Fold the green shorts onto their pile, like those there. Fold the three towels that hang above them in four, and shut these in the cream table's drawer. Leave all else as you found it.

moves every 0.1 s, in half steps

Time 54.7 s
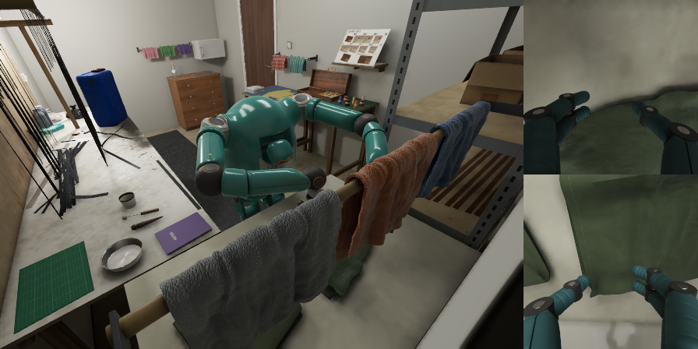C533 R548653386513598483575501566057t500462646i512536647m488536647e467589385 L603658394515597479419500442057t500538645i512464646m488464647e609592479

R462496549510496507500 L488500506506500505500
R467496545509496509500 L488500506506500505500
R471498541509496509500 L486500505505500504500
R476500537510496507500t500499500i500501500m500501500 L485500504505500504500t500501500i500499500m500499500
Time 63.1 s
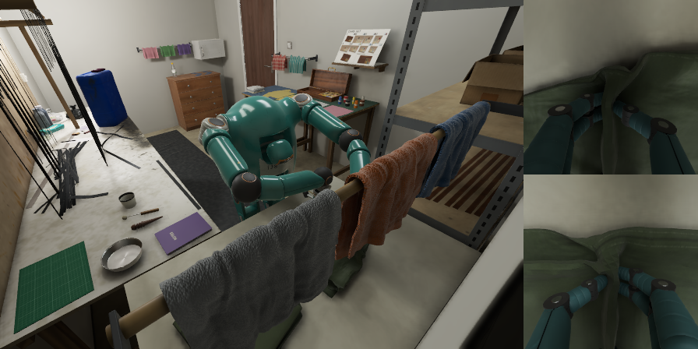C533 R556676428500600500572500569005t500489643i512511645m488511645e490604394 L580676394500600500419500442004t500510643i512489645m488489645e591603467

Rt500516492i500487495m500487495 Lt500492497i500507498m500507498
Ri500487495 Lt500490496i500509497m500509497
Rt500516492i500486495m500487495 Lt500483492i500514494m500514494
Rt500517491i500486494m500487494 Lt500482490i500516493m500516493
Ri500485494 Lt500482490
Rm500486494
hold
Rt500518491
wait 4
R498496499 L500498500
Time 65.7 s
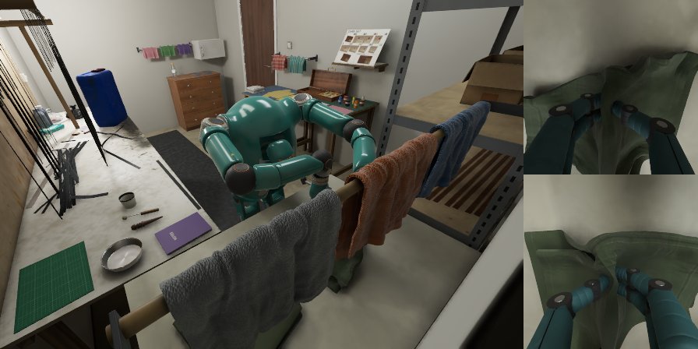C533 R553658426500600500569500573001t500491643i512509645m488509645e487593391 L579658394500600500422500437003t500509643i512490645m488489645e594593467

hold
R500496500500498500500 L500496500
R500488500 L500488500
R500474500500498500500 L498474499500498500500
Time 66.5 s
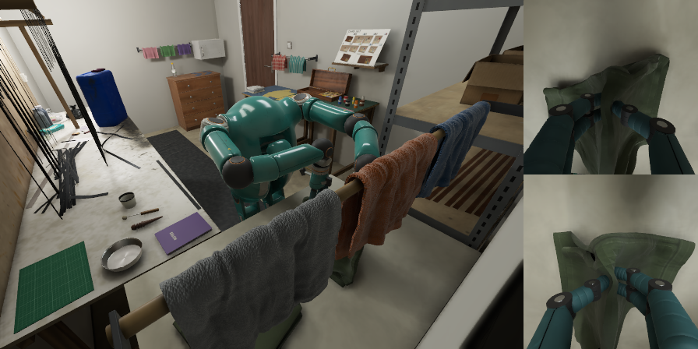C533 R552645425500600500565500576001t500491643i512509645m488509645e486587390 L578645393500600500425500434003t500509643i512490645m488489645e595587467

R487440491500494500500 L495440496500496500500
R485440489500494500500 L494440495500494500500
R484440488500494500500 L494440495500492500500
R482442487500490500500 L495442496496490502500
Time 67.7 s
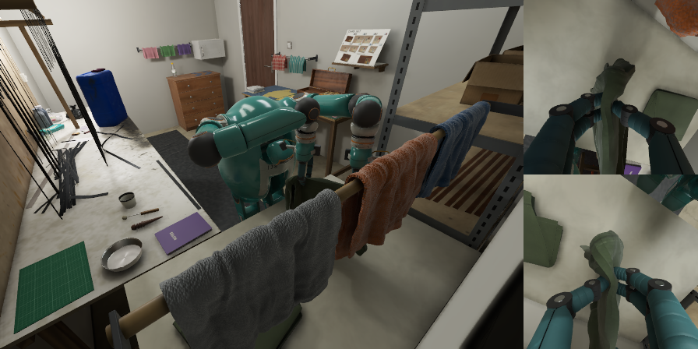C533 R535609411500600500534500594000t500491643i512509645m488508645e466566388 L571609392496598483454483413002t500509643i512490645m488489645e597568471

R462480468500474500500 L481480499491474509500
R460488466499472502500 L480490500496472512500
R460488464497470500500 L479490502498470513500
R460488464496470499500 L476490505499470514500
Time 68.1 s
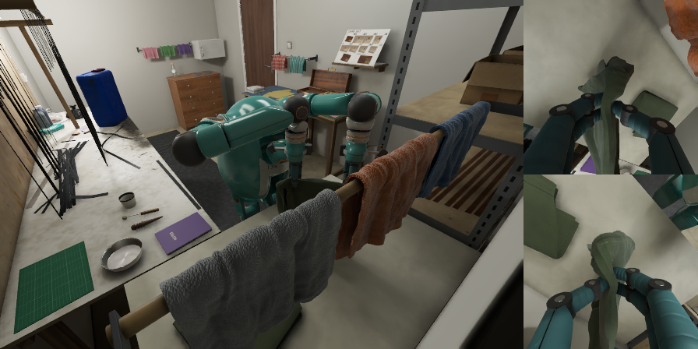C533 R527606403501600499513501599000t500491643i512509645m488508645e457565387 L566606392492597479475477406002t500509643i512490645m488489645e598567472

R458488462496470499500 L473490507498470516500
R458490460496470499500 L470492508498470516500
R458492460496470499500 L470494508499470514500
R459494458494470501500 L468496507499468514500
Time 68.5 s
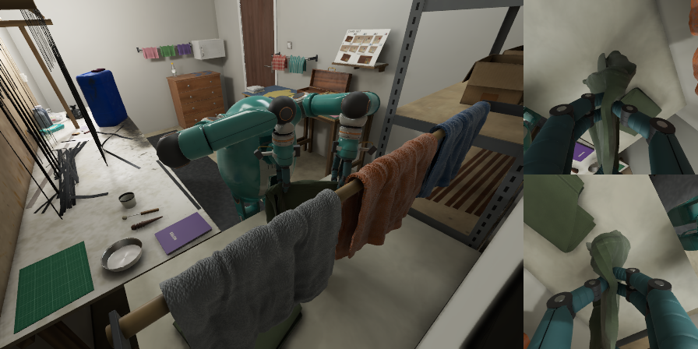C533 R518604395503600496490504599000t500491643i512508645m488508645e446566388 L559604394486596475499475403002t500509643i512491645m488489645e599567473

R460494459494470501500 L467496508498468516500
R462496460496470499500 L466496510498470516500
R464496461496470499500 L466498510499470514500
R465498463496472502500 L467500508499470514500
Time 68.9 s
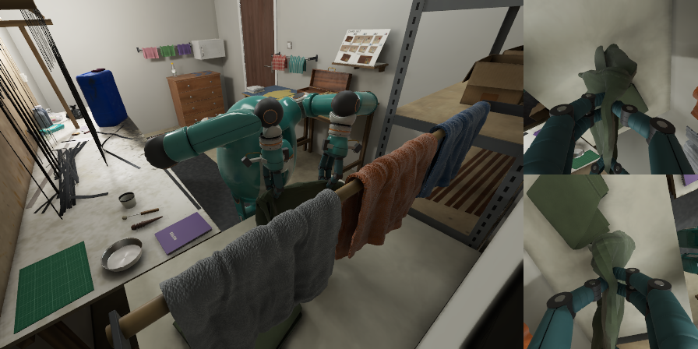C533 R511603387505600494468507594000t500491643i512508645m488508645e437567389 L550603395481594471523475406002t500509643i512491645m488490645e600568473

R467500464495472504500 L465500507499470514500e502510497
R469500465493470503500 L465502507502470514500
R470500466492470504500 L464504506503470512500
R471498465491472506500 L461500506503470512500
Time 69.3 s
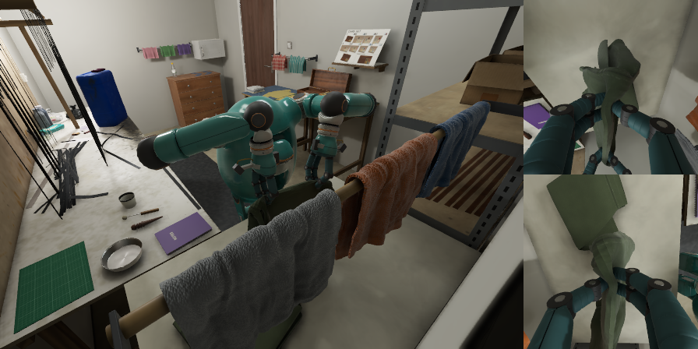C533 R505603380504599490448510585000t500492643i512508645m488508645e432568390 L541603397479592467545480413002t500509643i512491645m488490645e599569472

R473500466493472507500 L461502506505470514500
R473500466494470505500 L459502505505470514500
R475500467492470504500 L458502504503470512500t500482490
R475500467491472506500 L455500504503470512500
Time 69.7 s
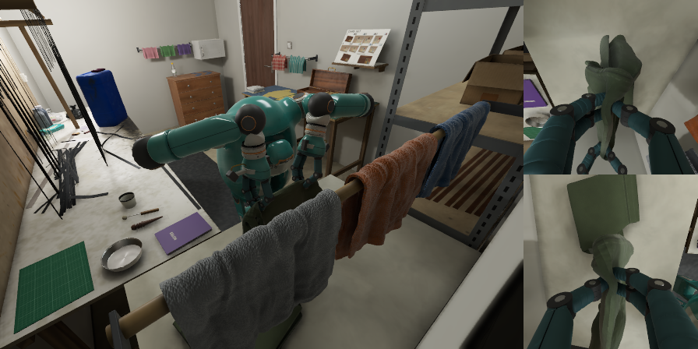C533 R500603373504599486430512570000t500492643i512508645m488508645e428568391 L532603397477591465565488425002t500509643i512491645m488490645e596568470

R476500468491472506500 L452502505505470514500
R479500468494470505500 L452502505505470514500
R480500466494470505500 L452502505505472514500
R482500467492472504500 L449500505503472512500
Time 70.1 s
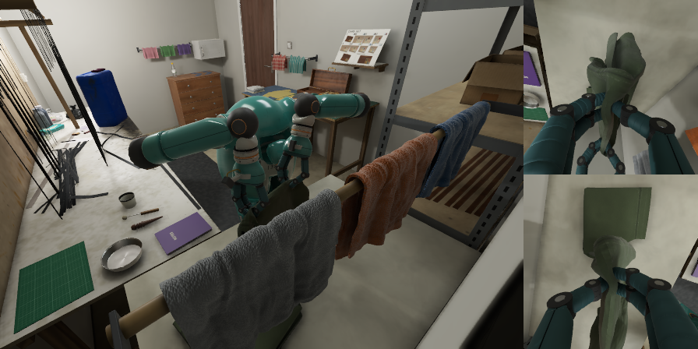C533 R496603367504598483415512552000t500492643i512508645m488508645e425568392 L521603398476590464580498440001t500509643i512491645m488490645e591567467

R484500471492474504500 L449500505505472511500
R486500475492478504500m500486494 L456500506503476510500
R488500479493482503500 L465502504503482510500i500515493m500515493
R493500485496488502500 L478502504503488507500
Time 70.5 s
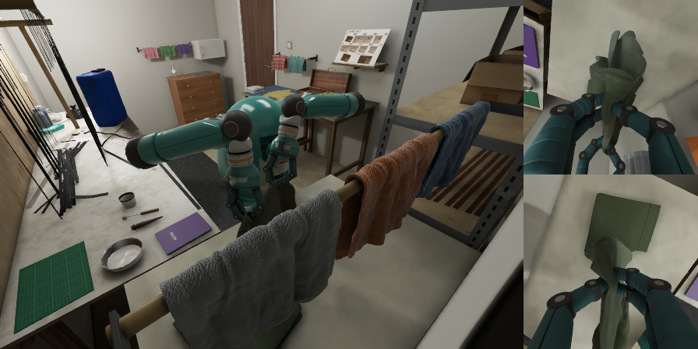C533 R494603362505598480408512537000t500492643i512508645m488508645e422569393 L512603398475589462589505454001t500509643i512491645m488490645e586566464

R497500488496492502500 L486502505502492504500
L495500504
hold
hold
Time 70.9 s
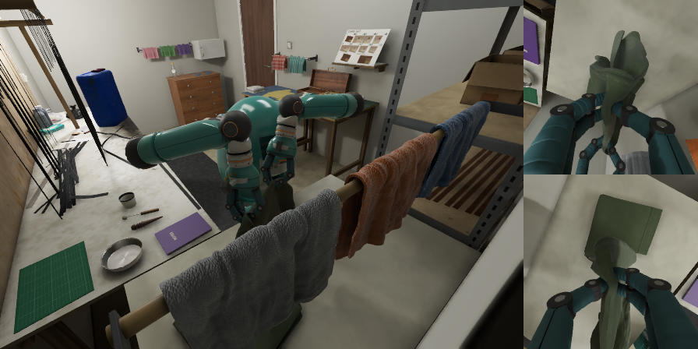C533 R493603362505598479407512534000t500492643i512508645m488508645e422569393 L511603398476589462590506457001t500509643i512491645m488490645e585566464

hold
hold
hold
hold
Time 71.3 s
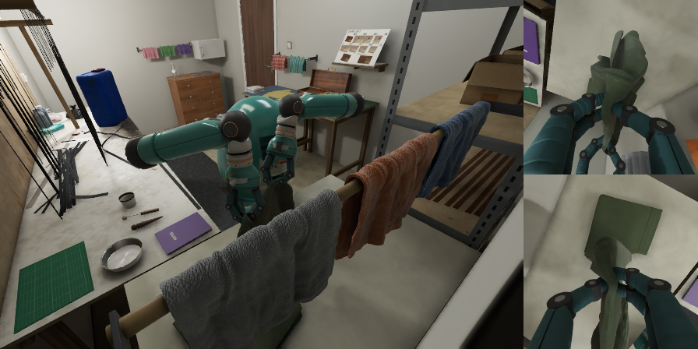C533 R493603362505598479407512534000t500492643i512508645m488508645e422569393 L511603398475589462590506457001t500509643i512491645m488490645e585566464

E492497
E469487
E436473
E404459
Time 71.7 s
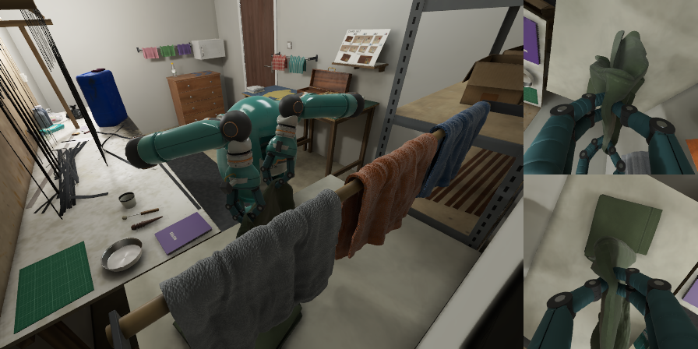C533 R493603362505598479407512534000t500492643i512508645m488508645e422569393 L511603398475589462590506457001t500509643i512491645m488490645e585566464

E384450
E381449
L501502504 E396456
E428469
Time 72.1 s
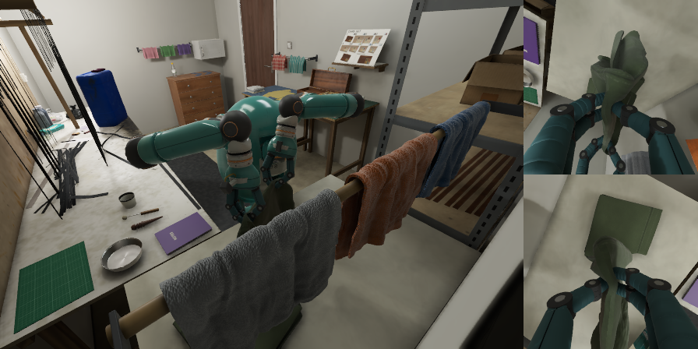C533 R493603362505598479407512534000t500492643i512508645m488508645e422569393 L511603398475589462590506457001t500509643i512491645m488490645e585566464

hold
hold
hold
hold
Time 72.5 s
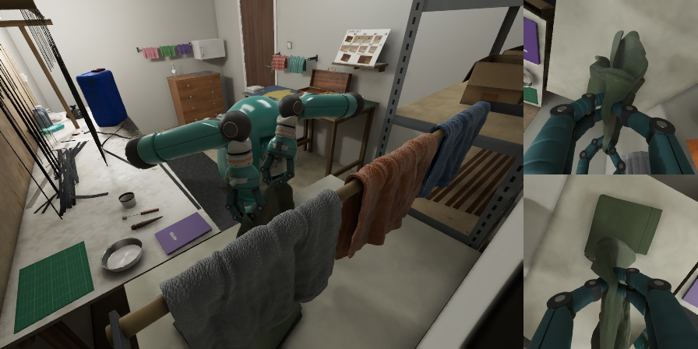C533 R493603362505598479407512534000t500492643i512508645m488508645e422569393 L511603398475589462590506457001t500509643i512491645m488490645e585566464

hold
hold
hold
hold
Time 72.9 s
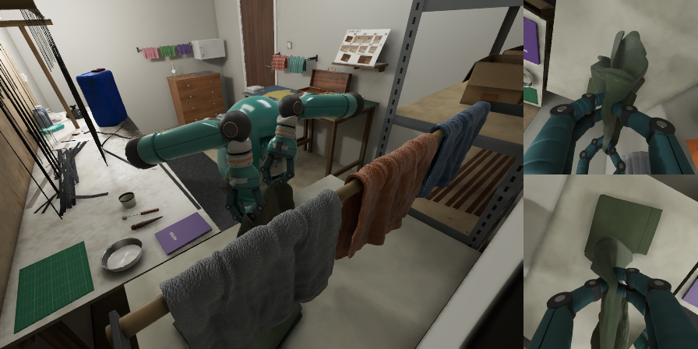C533 R493603362505598479407512534000t500492643i512508645m488508645e422569393 L511603398475589462590506457001t500509643i512491645m488490645e585566464

hold
hold
hold
hold
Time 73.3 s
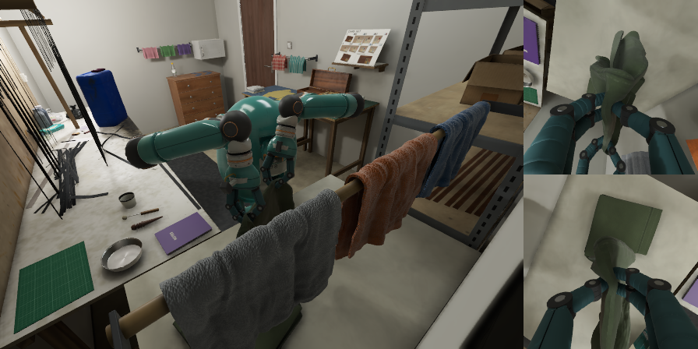C533 R493603362505598479407512534000t500492643i512508645m488508645e422569393 L511603398475589462590506457001t500509643i512491645m488490645e585566464

hold
hold
hold
hold
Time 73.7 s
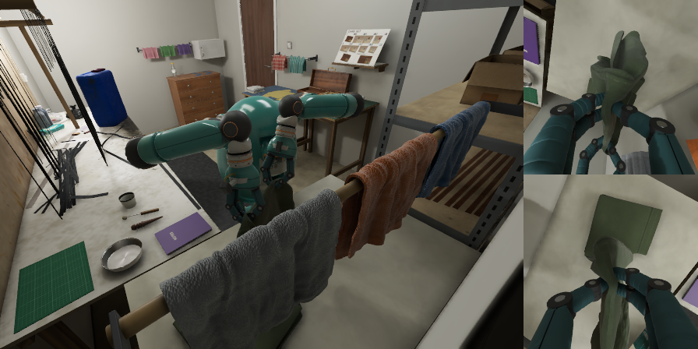C533 R493603362505598479407512534000t500492643i512508645m488508645e422569393 L511603398475589462590506457001t500509643i512491645m488490645e585566464

hold
hold
hold
hold
hold
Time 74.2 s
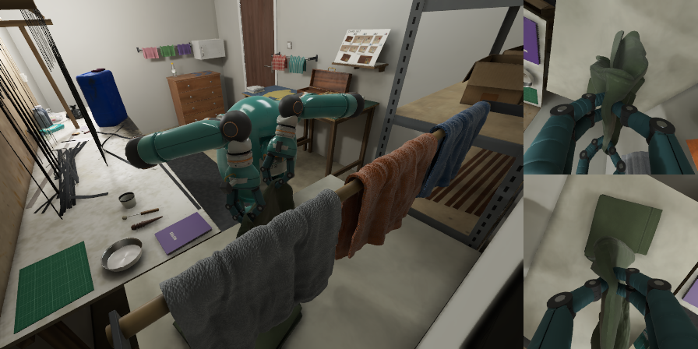C533 R493603362505598479407512534000t500492643i512508645m488508645e422569393 L511603398475589462590506457001t500509643i512491645m488490645e585566464

hold
hold
hold
hold
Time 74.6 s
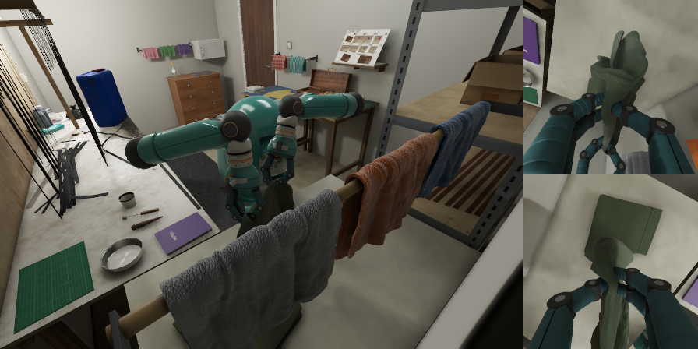C533 R493603362505598479407512534000t500492643i512508645m488508645e422569393 L511603398475589462590506457001t500509643i512491645m488490645e585566464

hold
hold
hold
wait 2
B501496494
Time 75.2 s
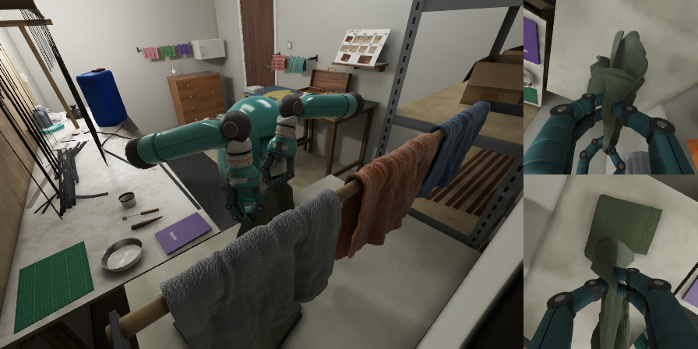C533 R493603362505598479407512534000t500492643i512508645m488508645e422569393 L511603398475589462590506457001t500509643i512491645m488490645e585566464

B502489482
B503481469
B505475459
B506470452
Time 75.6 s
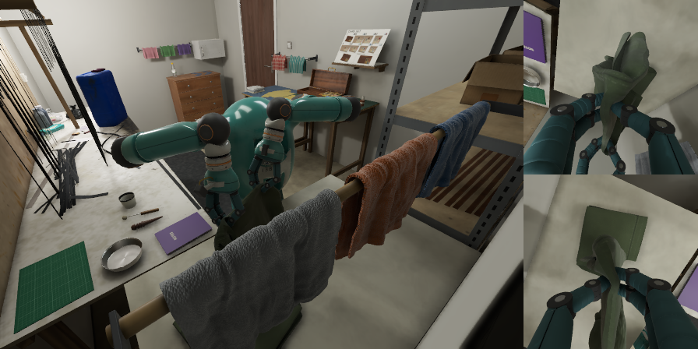C533 R477603358503598479410512541000t500492643i512508645m488508645e408569395 L497603393472589464586506449001t500509643i512491645m488490645e576566452

B506469449
B505470451
B504473456
B504478465
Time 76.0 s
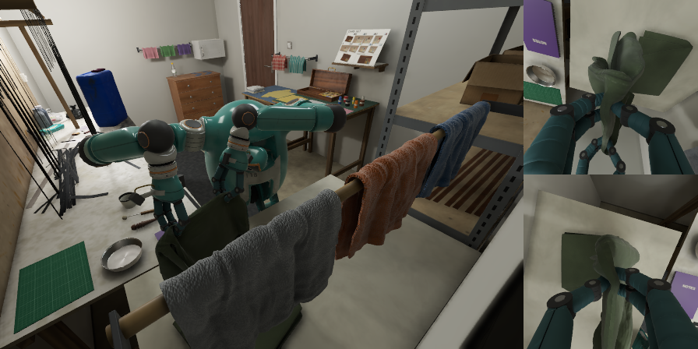C533 R446603353500598478417512554000t500492643i512508645m488508645e383569400 L471603384468589468578506438001t500509643i512491645m488490645e558566432

B503486476
B501494489
hold
hold
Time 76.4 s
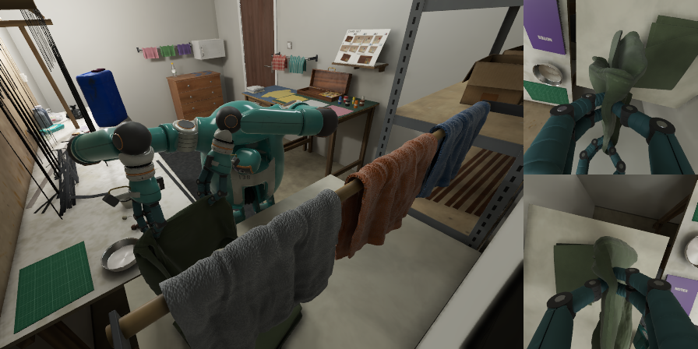C533 R436603353499598479419512558000t500492643i512508645m488508645e376569403 L463603383466589470575506434001t500509643i512491645m488490645e552566426

hold
hold
Lm500515493
hold
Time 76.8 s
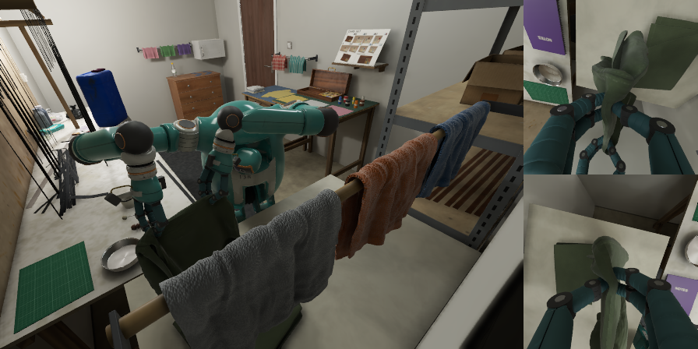C533 R437603353499598478419512558000t500492643i512508645m488508645e376569403 L463603383466589470575506434001t500509643i512491645m488490645e552566427

hold
R500500500500500500500 L500500500500500500500
R500500500 L500500500
hold
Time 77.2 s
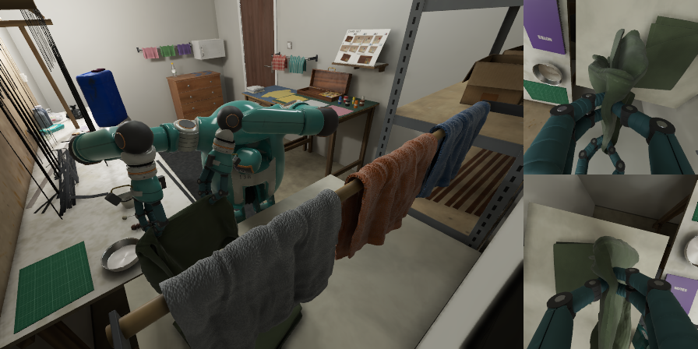C533 R437603353499598479419512557000t500492643i512508645m488508645e376569403 L463603383466589470575506434001t500509643i512491645m488490645e552566427

hold
hold
hold
hold
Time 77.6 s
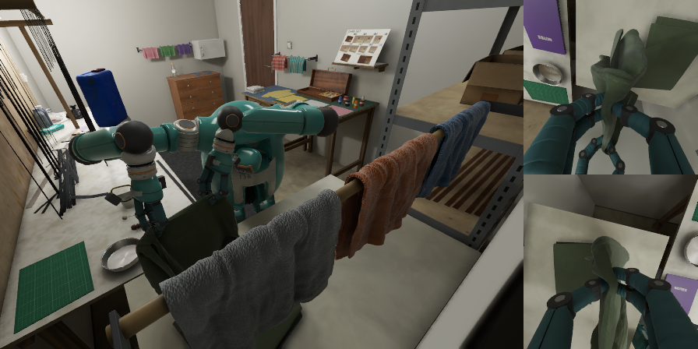C533 R437603353499598479419512557000t500492643i512508645m488508645e376569403 L463603383466589470575506434001t500509643i512491645m488490645e552566427

hold
hold
hold
hold
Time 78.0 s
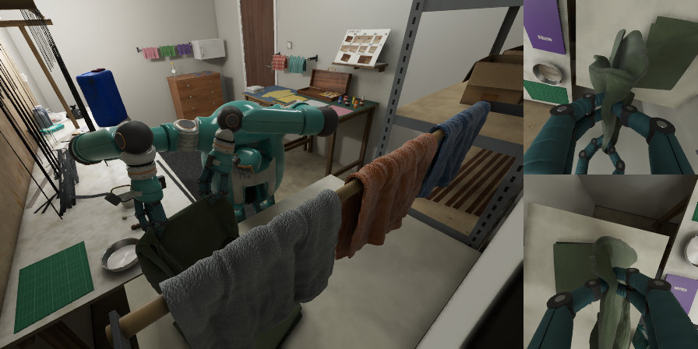C533 R437603353499598479419512557000t500492643i512508645m488508645e376569403 L463603383466589470575506434001t500509643i512491645m488490645e552566427

hold
hold
hold
hold
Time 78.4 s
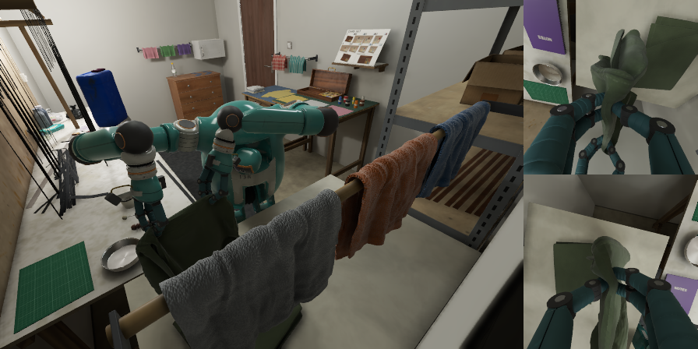C533 R437603353499598479419512557000t500492643i512508645m488508645e376569403 L463603383466589470575506434001t500509643i512491645m488490645e552566427

hold
hold
hold
hold
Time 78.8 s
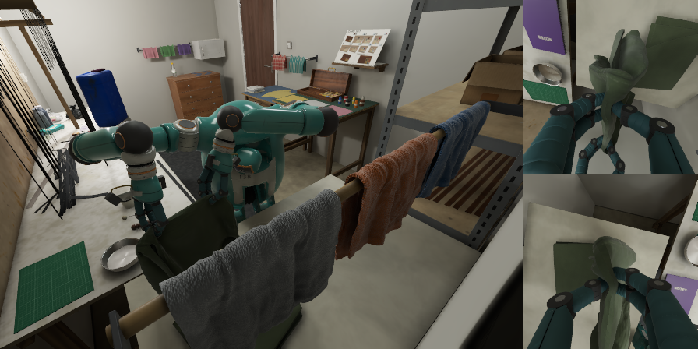C533 R437603353499598479419512557000t500492643i512508645m488508645e376569403 L463603383466589470575506434001t500509643i512491645m488490645e552566427

hold
hold
hold
hold
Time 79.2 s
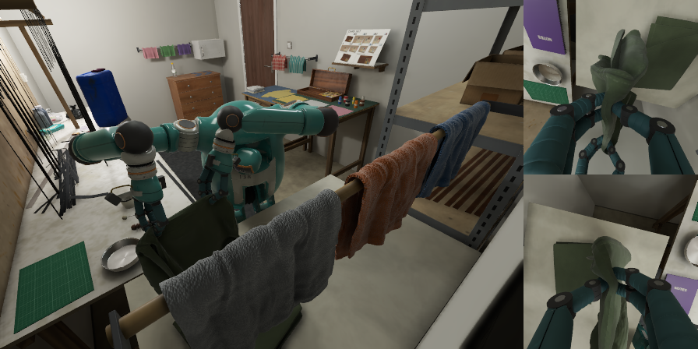C533 R437603353499598479419512557000t500492643i512508645m488508645e376569403 L463603383466589469575506434001t500509643i512491645m488490645e552566427

hold
hold
hold
hold
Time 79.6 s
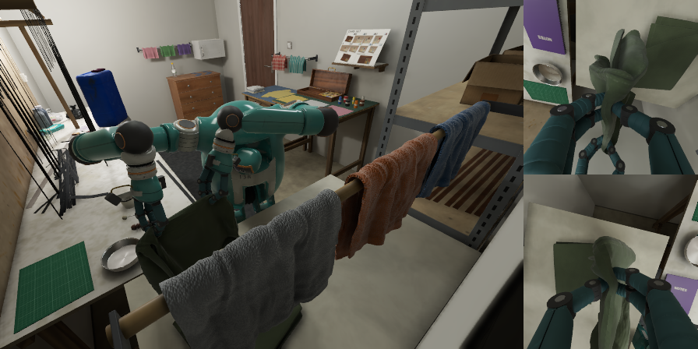C533 R437603353499598479419512557000t500492643i512508645m488508645e376569403 L463603383466589469575506434001t500509643i512491645m488490645e552566427

hold
hold
hold
hold
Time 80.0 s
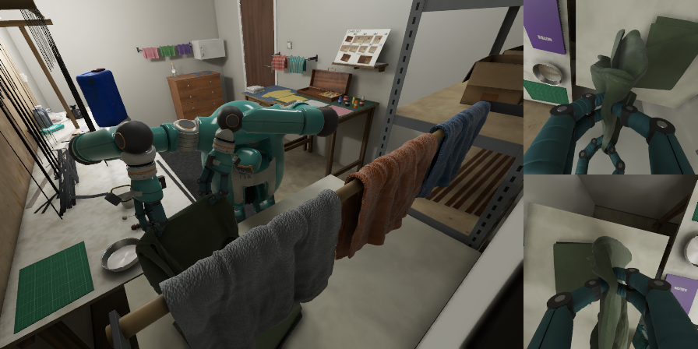C533 R437603353499598479419512557000t500492643i512508645m488508645e376569403 L463603383466589469575506434001t500509643i512491645m488490645e552566427

hold
hold
hold
hold
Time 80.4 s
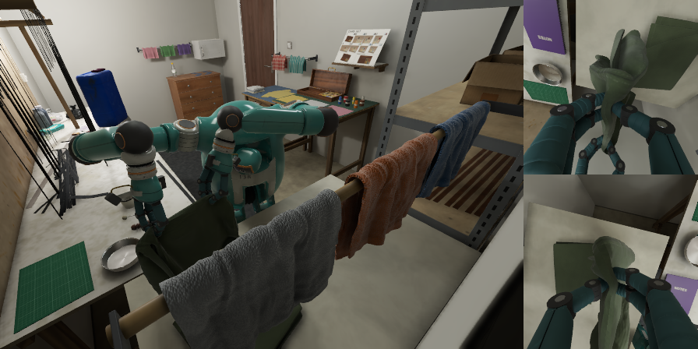C533 R437603353499598479419512557000t500492643i512508645m488508645e376569403 L463603383466589469575506434001t500509643i512491645m488490645e552566427

hold
hold
hold
hold
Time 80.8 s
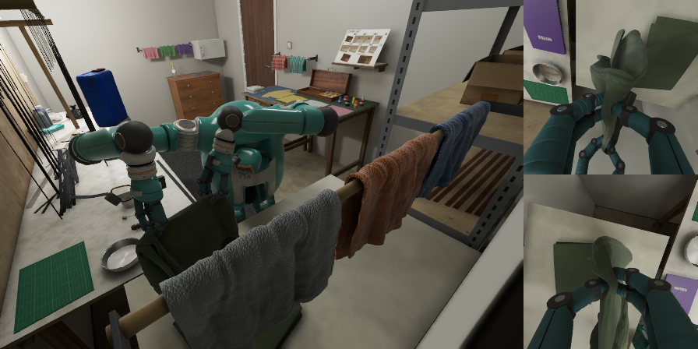C533 R437603353499598479419512557000t500492643i512508645m488508645e376569403 L463603383466589469575506434001t500509643i512491645m488490645e552566427

hold
hold
hold
hold
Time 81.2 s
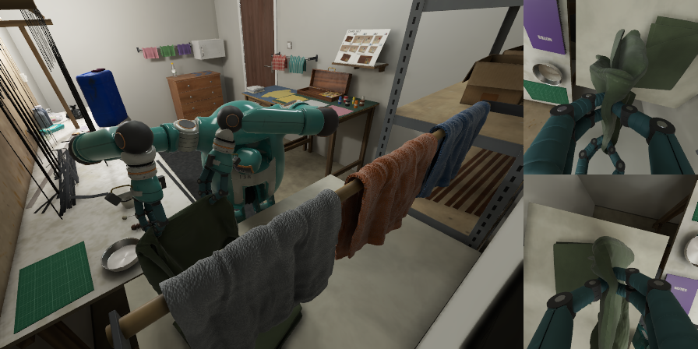C533 R437603353499598479419512557000t500492643i512508645m488508645e376569403 L463603383466589469575506434001t500509643i512491645m488490645e552566427

hold
R497502499 L499504503
R496506501 L497508503
R495512504 L494514507
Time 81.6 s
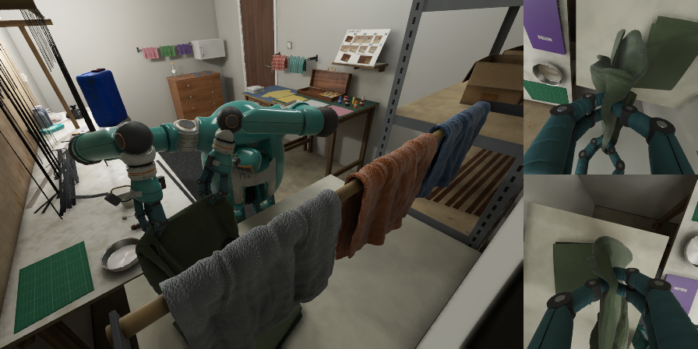C533 R436604353499598479419512557000t500492643i512508645m488508645e376569403 L463604383466589470575506434001t500509643i512491645m488490645e552566426

R491518506498502501500 L493520509
R490526506 L491526510499502498500
R491530506 L490530508501502497500
R493534503500502500500 L492534507
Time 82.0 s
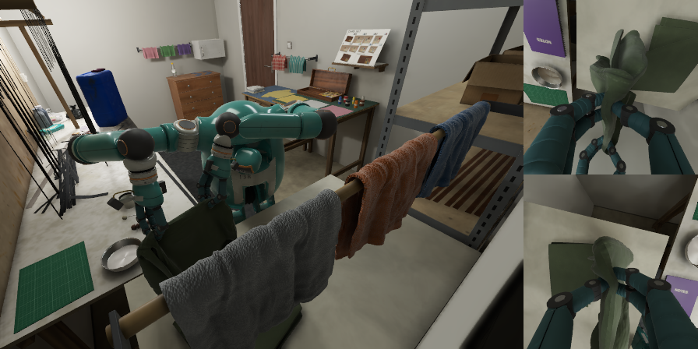C533 R435609355499598478419512558000t500492643i512508645m488508645e373570405 L461609385467589470575506434001t500509643i512491645m488490645e551568426

R494536502498504501500 L495536504
R498538501 L501538502
R503538497 L504538500499502498500
R508538493 L509540496
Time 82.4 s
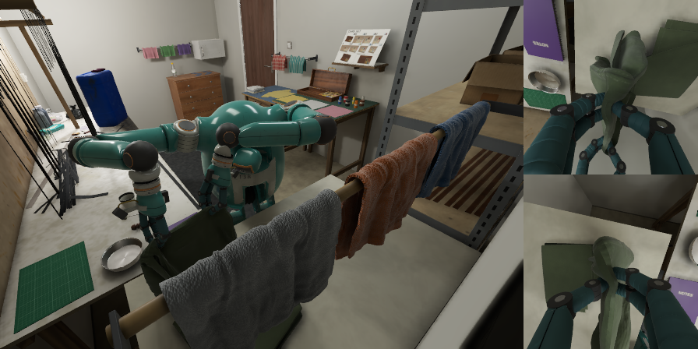C533 R434617355498598478420512559000t500492643i512508645m488508645e372572406 L461617385467590470575505434001t500509643i512491645m488490645e551572425

R513536489499500498500 L512538493
R516534485 L517534489499500498500
R517530483497500499500 L520528486
R522526479495500498500 L525526481497498497500
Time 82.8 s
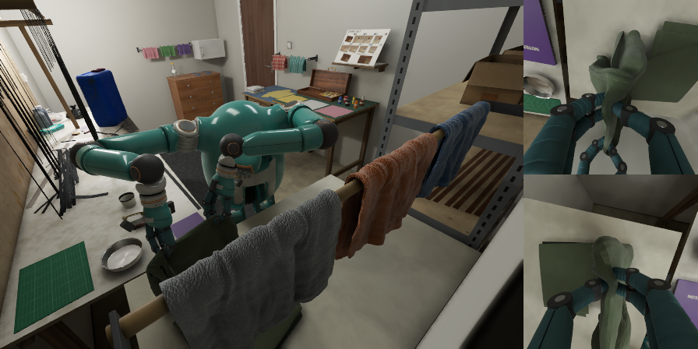C533 R437624353499597478420513558000t500492643i512508645m488508645e374575403 L464624383468590470575504434001t500509643i512491645m488490645e553576425

R527522476 L531524479497498497500
R530522473497502497500 L534522478497500497500
R531520470495502498500 L533520476497500497500
R529520471495500498500 L533520476496500495500
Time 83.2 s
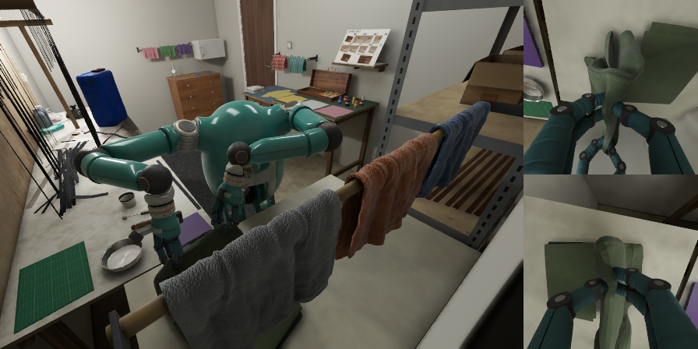C533 R444628348501597475420516558000t500492643i512508645m488508645e378579399 L470628378470589467575501434001t500509643i512491645m488490645e557579425

R530518473495500498500 L533518476496498495500
R530518473495500498500 L535518475496498495500
R531518470495502498500 L535518475496500495500
R533516470494502496500 L537516474496500495500
